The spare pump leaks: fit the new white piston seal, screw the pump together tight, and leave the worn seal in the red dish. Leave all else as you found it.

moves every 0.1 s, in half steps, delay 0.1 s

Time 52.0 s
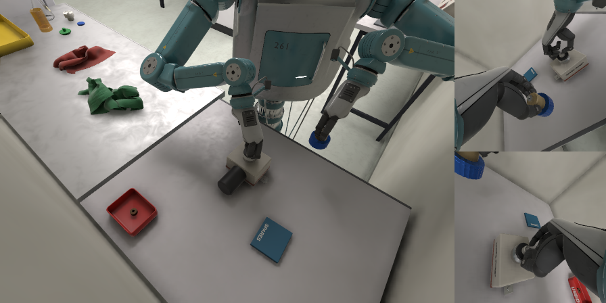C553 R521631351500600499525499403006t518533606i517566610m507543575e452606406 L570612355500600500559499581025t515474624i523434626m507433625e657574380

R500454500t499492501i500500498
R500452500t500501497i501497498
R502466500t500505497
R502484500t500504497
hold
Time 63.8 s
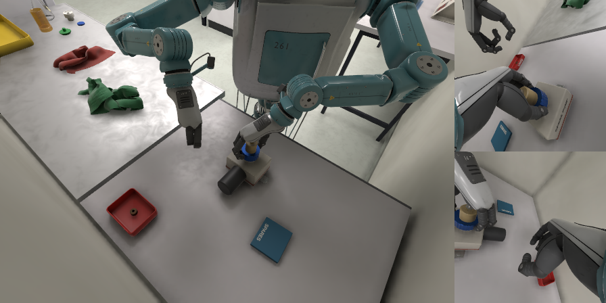C553 R483612345500600500524500403014t517527606i517567608m507543575e430584421 L522631352500600500594500533048t525485624i523421625m505423625e617579369

L500496502t500501500i500497500m500498500
L500494500500500498500t498505499i500494500m500494500
L500478500500494498500t494512499i500489500m501489500e499480496
L500456500500486500500t493514500i500486500m501485500e501470492
L500430500500476500500t494509500i501491500m501490500e501460492
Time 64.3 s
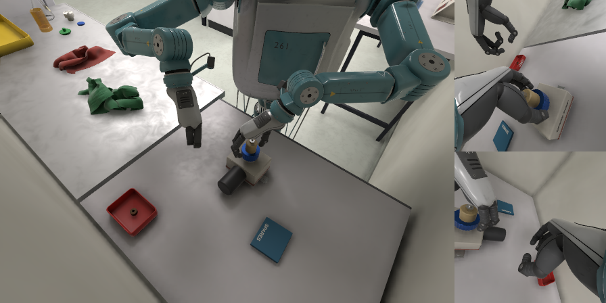C553 R483612345500600500525500403014t517527606i517567608m507543575e430584421 L522628352501600500593500536065t521493624i523412625m505414625e616577369

L506414499500470500500t496503500i501497500m501497500e501454492
L525410496500474500500t497500500i501502500e517450493
L550420492500480500500i500502500
L569438487
L575454488
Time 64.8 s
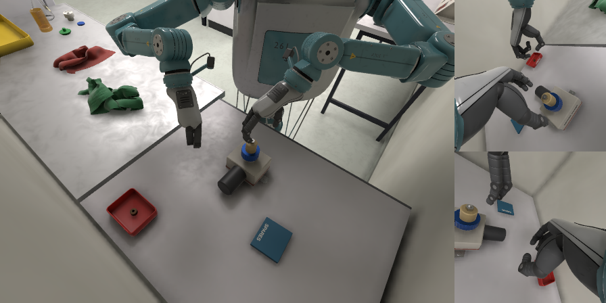C553 R483613346500600500525500403014t517527606i517567608m507543575e430584421 L529607351500600500584500554076t516499624i524407625m506408625e621566367

L563470490
L544480493
L521490497
hold
L500500500
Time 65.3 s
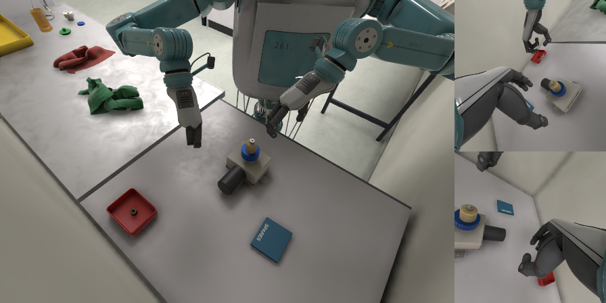C553 R483612346500600500525500403014t517527606i517567608m507543575e430584421 L541601349500600500584500554076t516499624i524407625m506408625e633563369

hold
hold
hold
hold
hold
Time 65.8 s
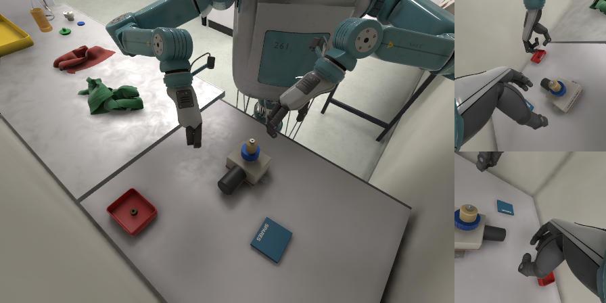C553 R483612346500600500525500403014t517527606i517567608m507543575e430584421 L541601349500600500584500554076t516499624i524407625m506408625e633563369

hold
hold
hold
hold
hold
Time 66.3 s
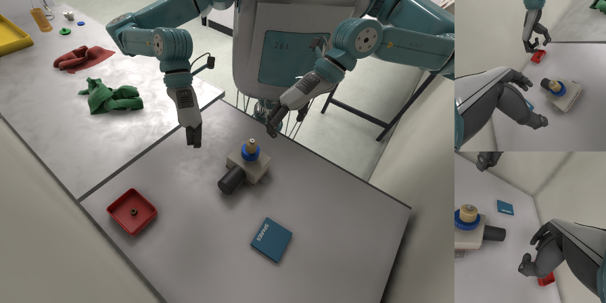C553 R483612346500600500525500403014t517527606i517567608m507543575e430584421 L541601349500600500584500554076t516499624i524407625m506408625e633563369

done
